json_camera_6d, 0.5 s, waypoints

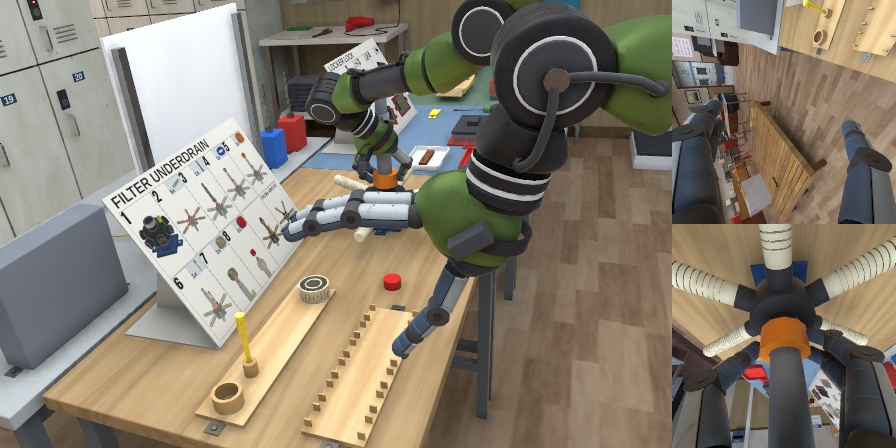R 107 -107 1229, 24 56 79, -93 -8 34, 45, tips 0 -32 145, 12 31 147, -12 30 147. L 18 54 498, -75 49 44, 62 74 24, 126, tips 0 75 145, 12 -74 147, -12 -74 147. Base. Camera 590, -10 -89 -45
{"right": {"position": [0.107, -0.107, 1.229], "rotation": [-0.260, 0.825, -0.502, -0.935, -0.085, 0.345], "gripper": 0.045, "thumb": [0.000, -0.032, 0.145], "index": [0.012, 0.031, 0.147], "middle": [-0.012, 0.030, 0.147]}, "left": {"position": [0.018, 0.054, 0.498], "rotation": [0.212, -0.459, 0.862, 0.623, 0.743, 0.242], "gripper": 0.126, "thumb": [0.000, 0.075, 0.145], "index": [0.012, -0.074, 0.147], "middle": [-0.012, -0.074, 0.147]}, "base": [0.000, 0.000, 0.000]}

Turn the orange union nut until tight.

{"right": {"position": [0.107, -0.107, 1.228], "rotation": [-0.275, 0.819, -0.503, -0.928, -0.088, 0.362], "gripper": 0.030, "thumb": [0.000, -0.019, 0.142], "index": [0.012, 0.021, 0.145], "middle": [-0.012, 0.020, 0.145]}, "left": {"position": [0.018, 0.054, 0.497], "rotation": [0.212, -0.460, 0.862, 0.623, 0.744, 0.244], "gripper": 0.126, "thumb": [0.000, 0.075, 0.145], "index": [0.012, -0.074, 0.147], "middle": [-0.012, -0.074, 0.147]}, "base": [0.000, 0.000, 0.000]}
